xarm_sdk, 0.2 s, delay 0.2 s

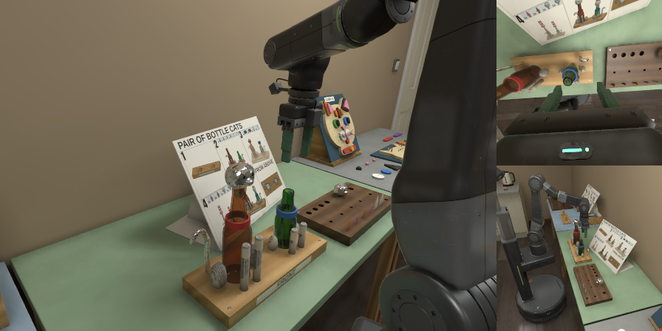R 390 -268 256, 1 1 -100, -20 -98 -2, 68. Base. Camera 124 390 483, 48 -80 -35, -85 -53 5
arm.set_servo_cartesian([389.7, -267.9, 256.0, -179.0, -0.6, -11.4])
arm.set_gripper_position(524)
base.move(0.0, 0.0, 0.0)

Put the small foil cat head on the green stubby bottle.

arm.set_servo_cartesian([376.7, -363.0, 213.8, -179.5, -0.6, -11.3])
base.move(-0.2, 0.1, 0.0)
